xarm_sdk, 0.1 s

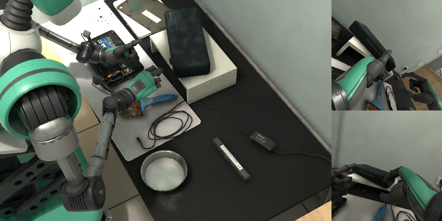R 533 52 146, 57 48 -67, 79 -7 61, 32, tips 15 23 125, 24 70 125, 6 70 125, -10 40 66, -21 39 59. L 526 148 129, 19 -98 2, -98 -19 -2, 0, tips 67 -94 80, 23 -42 60, 6 -41 60, -12 -35 47, -29 -43 56. Camera 126 -988 1412, 24 56 -79, 88 -47 -6
right.set_servo_cartesian([533.2, 52.2, 146.1, 137.4, -24.9, 106.0])
right.set_gripper_position(283)
right.move_thumb(14.6, 23.1, 124.6)
right.move_index(23.6, 69.9, 125.2)
right.move_middle(5.9, 70.4, 124.8)
right.move_ring(-9.7, 40.5, 65.9)
right.move_little(-21.4, 38.8, 59.4)
left.set_servo_cartesian([526.2, 148.2, 128.7, -50.5, -88.2, 151.3])
left.set_gripper_position(0)
left.move_thumb(67.2, -94.4, 79.6)
left.move_index(22.6, -41.8, 59.9)
left.move_middle(5.6, -40.8, 60.3)
left.move_ring(-11.9, -35.0, 47.1)
left.move_little(-28.6, -42.8, 56.0)

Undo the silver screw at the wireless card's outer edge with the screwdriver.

right.set_servo_cartesian([533.8, 52.5, 145.2, 137.5, -24.8, 106.0])
right.set_gripper_position(280)
right.move_thumb(15.0, 22.9, 123.9)
right.move_index(23.5, 69.5, 125.5)
right.move_little(-21.3, 38.9, 59.1)
left.set_servo_cartesian([538.0, 152.4, 120.8, -6.9, -87.3, 118.8])
left.move_thumb(65.0, -95.7, 79.5)
left.move_index(22.7, -44.5, 55.9)
left.move_middle(5.2, -43.6, 55.7)
left.move_ring(-11.9, -37.1, 46.4)
left.move_little(-28.7, -43.9, 54.7)
